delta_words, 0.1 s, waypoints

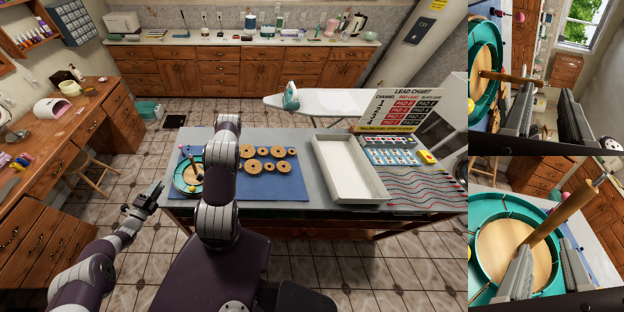R -171 727 468, -63 37 68, 27 -72 64, 34. L -334 661 351, 30 0 95, -1 -100 1, 31. Base. Head -69 52. Camera 853, 0 79 61, 100 0 0

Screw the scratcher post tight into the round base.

R right 2 up 18 near 4 tipaway 16 ccw 16 tipright 32 L right 0 tipaway 0 B500500500 E501500
